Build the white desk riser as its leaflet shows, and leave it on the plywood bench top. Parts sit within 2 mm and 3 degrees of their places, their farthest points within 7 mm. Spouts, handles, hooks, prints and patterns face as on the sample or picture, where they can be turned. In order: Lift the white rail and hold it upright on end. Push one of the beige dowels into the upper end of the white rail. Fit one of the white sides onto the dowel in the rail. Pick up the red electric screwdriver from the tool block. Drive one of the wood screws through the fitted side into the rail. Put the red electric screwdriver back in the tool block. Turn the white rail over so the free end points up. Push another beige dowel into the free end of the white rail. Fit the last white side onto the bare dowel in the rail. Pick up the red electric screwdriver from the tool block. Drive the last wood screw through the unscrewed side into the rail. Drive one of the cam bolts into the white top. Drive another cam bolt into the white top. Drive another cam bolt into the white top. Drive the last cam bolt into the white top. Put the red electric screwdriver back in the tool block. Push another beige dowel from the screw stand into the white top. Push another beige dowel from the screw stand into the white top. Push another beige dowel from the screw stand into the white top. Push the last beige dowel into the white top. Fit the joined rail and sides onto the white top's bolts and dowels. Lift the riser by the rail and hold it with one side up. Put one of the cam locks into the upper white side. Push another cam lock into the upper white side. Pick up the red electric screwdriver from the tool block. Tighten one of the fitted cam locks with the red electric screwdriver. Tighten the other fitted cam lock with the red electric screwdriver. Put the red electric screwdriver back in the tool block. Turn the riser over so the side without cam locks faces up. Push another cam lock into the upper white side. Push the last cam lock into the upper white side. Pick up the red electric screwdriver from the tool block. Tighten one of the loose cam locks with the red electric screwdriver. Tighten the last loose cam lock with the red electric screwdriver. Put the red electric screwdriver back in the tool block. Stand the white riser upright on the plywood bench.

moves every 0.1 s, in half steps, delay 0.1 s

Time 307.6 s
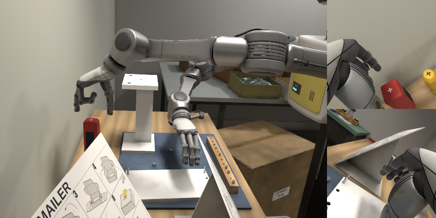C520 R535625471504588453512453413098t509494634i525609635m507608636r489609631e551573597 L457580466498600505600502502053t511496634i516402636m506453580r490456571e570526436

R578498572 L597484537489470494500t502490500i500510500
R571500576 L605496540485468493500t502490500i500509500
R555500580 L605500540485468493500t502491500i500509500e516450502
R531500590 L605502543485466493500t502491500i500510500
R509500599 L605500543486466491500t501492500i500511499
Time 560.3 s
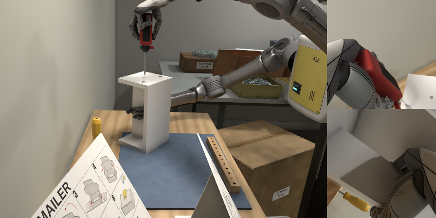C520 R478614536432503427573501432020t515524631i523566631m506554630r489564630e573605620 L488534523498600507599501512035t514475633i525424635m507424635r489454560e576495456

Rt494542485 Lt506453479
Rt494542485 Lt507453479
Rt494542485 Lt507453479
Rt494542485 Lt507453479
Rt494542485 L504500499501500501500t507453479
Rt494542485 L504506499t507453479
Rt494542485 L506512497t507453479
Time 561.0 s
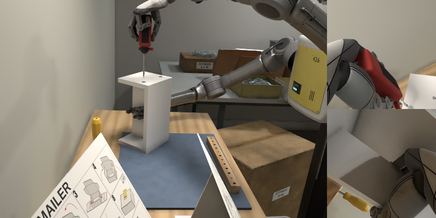C520 R478614537432503427573501432020t515524631i523566631m506554630r489564630e573605620 L488535523497600507599502512035t514475633i525424635m507424635r489454560e576495456

Rt494542485 L503516497t507453479
Rt494542485 L503516497t507453479
Rt494542485r500498500 L503512497t507453479
Rt494542485 L504506499t507453479
Rt494542485 L504504499503500500500t507453479
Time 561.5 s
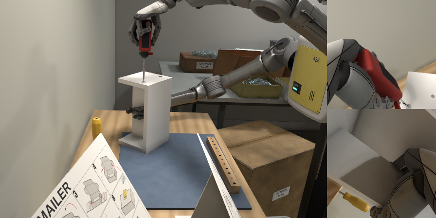C520 R478614537432503427573501432020t515524631i523566631m506554630r489564630e573605620 L488540523497600507599502512035t514475633i525424635m507424635r489454560e575497454

Rt494542485r501499500 L503504497t507453479
Rt494542485 L503504497t507453479
Rt494542485 Lt507453479
Rt494542485 L503502500t507453479m499525489
Rt494542485 Lt508453479
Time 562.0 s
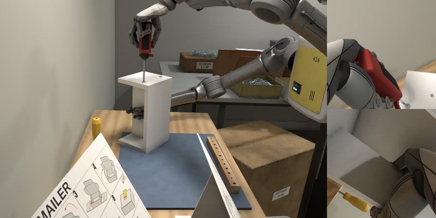C520 R478614537432503427573501432020t515524631i523566631m506554630r490565631e573605619 L488541523497600508599502513035t514475633i525424635m507424635r489454560e575497454

Rt494542485 L503504497t508453479
Rt494542485 Lt508453479
Rt494542485 Lt508453479
Rt494542485 L501506499t508453479
Rt494542485 Lt508453479
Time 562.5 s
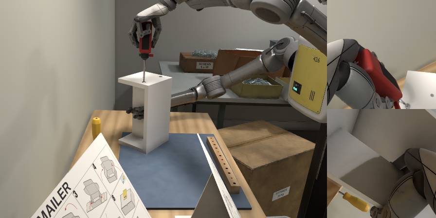C520 R478614537432503427573501432020t515524631i523566631m506554630r490565631e573605619 L488541523497600508599502513035t514475633i526424635m508424635r489454560e575497454

Rt494542485 Lt508453479
Rt494542485
Rt494542485 L501508499
Rt494542485
Rt494542485r500498499
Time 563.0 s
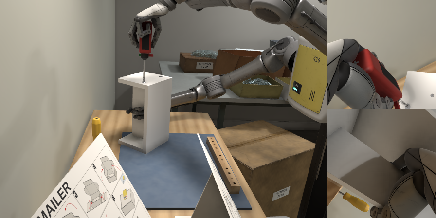C520 R478614537432503427573501432020t515524631i523566631m506554630r490565631e573605619 L488541523497600508599502513035t514475633i526424635m508424635r489454560e575498454

Rt494542485
Rt494542485r500497499
Rt494542485r500496499
Rt494542485
Rt494542485
Rt494542485r500498500 L501510499
Rt494542485 L501516499
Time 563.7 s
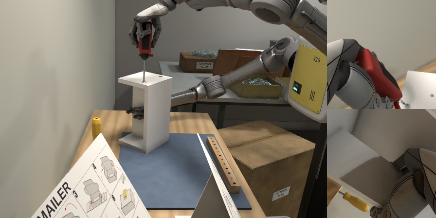C520 R478614536432503427573501432020t515524631i523566631m506554630r490563630e573605619 L488541523497600508599502513035t514475633i526424635m508424635r489454560e575498454

Rt494542485 L501522499
Rt493542485r500499500 L501526499
Rt494542485 L501530499t506453479m498524490
Rt493542485 Lt506453479
Rt493542485 Lt506453480
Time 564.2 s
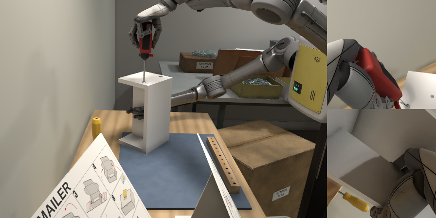C520 R478614537432503427573501432020t515524631i523566631m506554630r489565631e573605619 L489541523496600508599503514035t514475633i525424635m507424635r489454560e575498454

Rt493542485r500498499 Lt506453480
Rt493542485 Lt506453480
Rt493542485m500494498r500497499 Lt506453479
Rt493542485r500496499 Lt506453479
Rt493542485 Lt506453480
Rt493542485m500493497 L500530497t506453480
Rt493542485r500498500 Lt506453480
Rt493542485 Lt506453480
Rt493542485m499494498 L499532499t506453480
Rt493542485r500499500 Lt506453480
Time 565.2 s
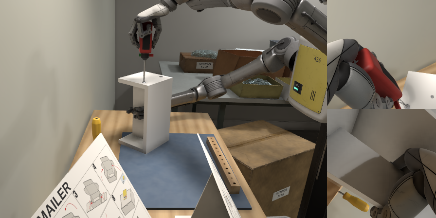C520 R478614537432503427573501432020t515524631i523566631m506555631r489564631e573605619 L489541523496600509599503515035t514475633i525424635m507424635r489454560e575498454

Rt493542485 L501534499t506453480
Rt493542485m500492496 L500536497t506453480
Rt493542485r500497499 Lt506453480
Rt493542485 L499538499499510499500t506453480
Rt493542485m500494498 L499538499499518499500t506453480
